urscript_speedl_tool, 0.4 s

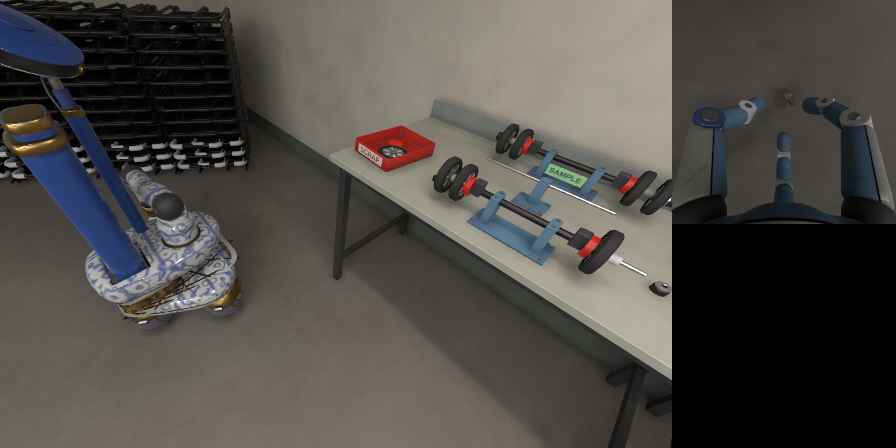R -1021 1284 1256, 0 100 0, -97 0 -24, 50, tips 0 -33 147, 28 16 146, -29 16 147. Base. Camera 1357, 3 68 73, 100 -5 0

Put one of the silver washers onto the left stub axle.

speedl(in_tool([-0.019, -0.010, 0.093, 0.00, 0.00, 0.00]), a=5)
rq_move(164)
set_thumb([0.000, 0.000, 0.000])
set_index([0.000, 0.000, 0.000])
set_middle([0.000, 0.000, 0.000])
set_base([0.000, 0.000, 0.000])
